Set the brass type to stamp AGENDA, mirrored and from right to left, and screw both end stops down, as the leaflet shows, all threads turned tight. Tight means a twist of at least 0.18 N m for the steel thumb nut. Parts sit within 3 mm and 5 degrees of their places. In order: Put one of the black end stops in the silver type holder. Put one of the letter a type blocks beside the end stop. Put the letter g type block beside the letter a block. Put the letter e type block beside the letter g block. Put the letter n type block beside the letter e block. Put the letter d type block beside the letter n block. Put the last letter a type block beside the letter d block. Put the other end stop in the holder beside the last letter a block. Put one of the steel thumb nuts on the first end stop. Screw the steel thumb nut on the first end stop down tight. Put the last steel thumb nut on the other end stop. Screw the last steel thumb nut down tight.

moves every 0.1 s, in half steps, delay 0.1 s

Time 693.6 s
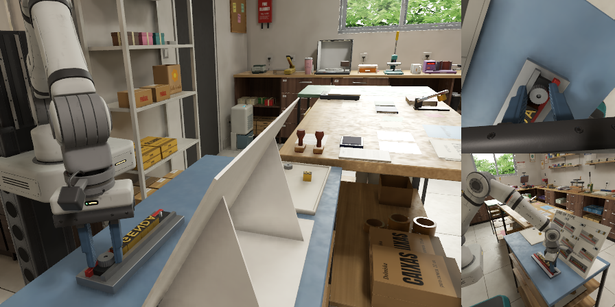C518 R449582362500600500405500469030e411466423

R496498500500568500500
R496498500502614499500
R496498500502622499500
R495498503500622500497
R495498503500620500500
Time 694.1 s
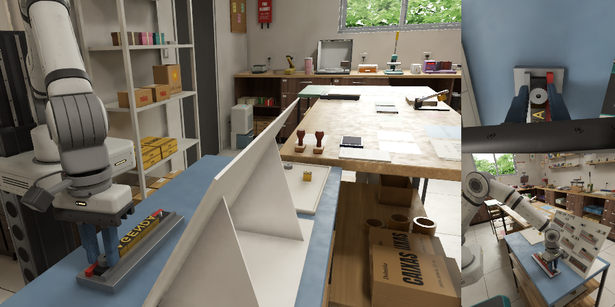C518 R448582362500600500407500537025e411466422

R498498504500620500500
R498498504500606500505
R501498502500524500500
R503500498500434500500
R502500496500388500500
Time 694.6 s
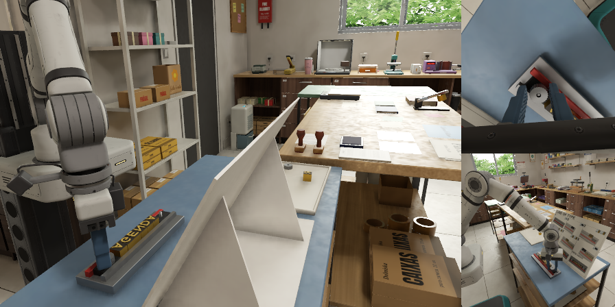C518 R448582362500600500447500585030e411465423

R502500496500378500500
R503500498500378500500
R506500499500378500500
R507500500500380500500
R505500501500396500493
